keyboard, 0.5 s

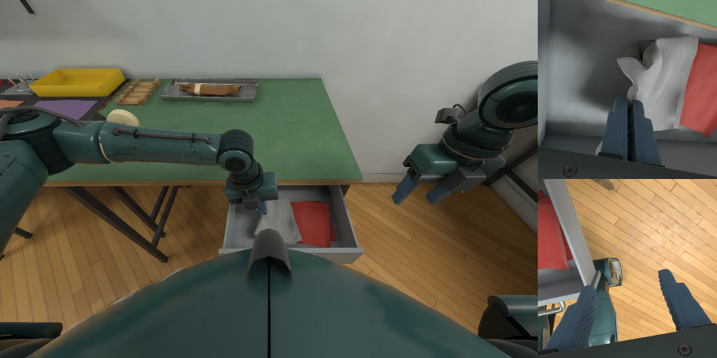R 295 319 221, 1 100 -1, 100 -1 1, 60. L -19 437 263, 19 98 1, 98 -19 0, 3. Base. Head 0 50. Camera 1232, 0 77 64, 100 0 0

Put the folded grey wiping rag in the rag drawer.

L> a29 f29 j3 x3
